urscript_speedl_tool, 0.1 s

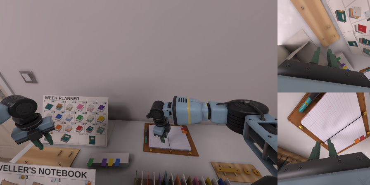R 147 524 390, 25 97 -5, 52 -9 85, 24. L -411 422 284, 0 100 0, 77 0 63, 24. Base. Camera 596, 0 49 87, 100 0 0

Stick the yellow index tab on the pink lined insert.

speedl(in_tool([0.116, -0.198, -0.065, 0.08, 0.10, 0.65]), a=5) # right
rq_move(198) # right
speedl(in_tool([0.000, 0.000, 0.000, 0.00, 0.00, 0.00]), a=5) # left
rq_move(199) # left
set_base([0.000, 0.000, 0.00])
